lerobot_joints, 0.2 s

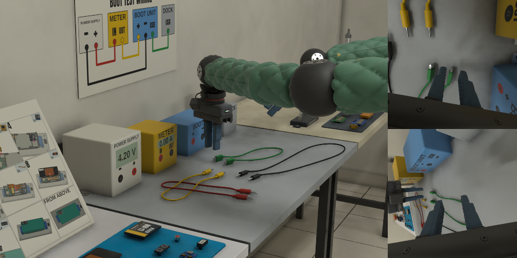R joints 30 83 -41 105 -74 35 -147, 748 -545 869, 59 49 -64, -21 -68 -71, 31. L joints 81 -10 -91 49 -97 85 -68, 885 -303 816, 0 1 -100, 80 -60 -1, 22. Torso joints 611. Base. Camera 588 1404 1349, 19 -94 -27, -98 -20 1
{"right_j1.pos": 30.2, "right_j2.pos": 82.7, "right_j3.pos": -41.3, "right_j4.pos": 105.3, "right_j5.pos": -73.5, "right_j6.pos": 35.1, "right_j7.pos": -147.3, "right_grip.pos": 28, "left_j1.pos": 81.4, "left_j2.pos": -10.2, "left_j3.pos": -90.6, "left_j4.pos": 48.5, "left_j5.pos": -97.3, "left_j6.pos": 85.0, "left_j7.pos": -67.9, "left_grip.pos": 20, "t1.pos": 611.1, "forward.pos": 0.0, "left.pos": 0.0, "turn_left.pos": 0.0}

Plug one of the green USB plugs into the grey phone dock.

{"right_j1.pos": 30.2, "right_j2.pos": 82.7, "right_j3.pos": -41.3, "right_j4.pos": 105.3, "right_j5.pos": -73.5, "right_j6.pos": 35.1, "right_j7.pos": -147.3, "right_grip.pos": 28, "left_j1.pos": 81.3, "left_j2.pos": -10.5, "left_j3.pos": -90.6, "left_j4.pos": 48.1, "left_j5.pos": -97.4, "left_j6.pos": 84.8, "left_j7.pos": -68.2, "left_grip.pos": 20, "t1.pos": 611.1, "forward.pos": 0.0, "left.pos": -0.2, "turn_left.pos": 0.0}
